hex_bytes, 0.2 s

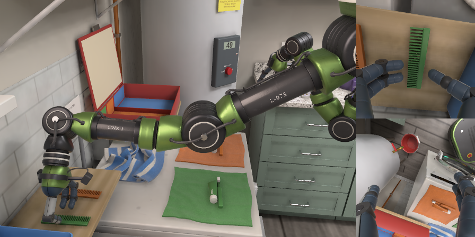R 388 435 1247, -16 98 13, 31 18 -93, 126, tips 0 -75 146, 12 74 147, -12 74 147. L -286 560 613, 0 100 0, -8 0 -100, 38, tips 0 28 130, 12 -27 131, -12 -27 131. Base. Camera 628, 0 42 91, 100 -1 0

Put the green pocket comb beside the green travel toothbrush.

8008008008008008000008008008008008008008008008007F67FA828800800800B208008008008007F38018007F3801800800800
